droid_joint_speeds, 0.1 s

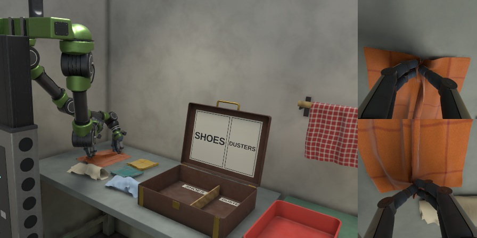R joints -40 9 85 31 -69 126, 418 128 828, 0 -1 -100, -2 -100 1, 0, tips 0 -8 145, 12 4 147, -12 4 146. L joints -3 35 39 41 -77 79, 653 124 798, 3 0 -100, -4 -100 0, 0, tips 0 10 146, 12 -7 147, -12 -7 147. Torso joints 692. Base. Camera -780 -1379 1532, 80 56 -23, 58 -81 5

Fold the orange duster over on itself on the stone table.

[0.02, -0.05, 0.13, 0.06, -0.02, -0.01, 1.00, 0.000, 0.000, 0.000, 0.000, 0.000, 0.000, 0.000, 0.000, 0.000, 0.01, 0.09, -0.04, -0.02, -0.11, 0.20, 1.00, 0.000, 0.000, 0.000, 0.000, 0.000, 0.000, 0.000, 0.000, 0.000, 0.000, 0.000, 0.000, 0.00]
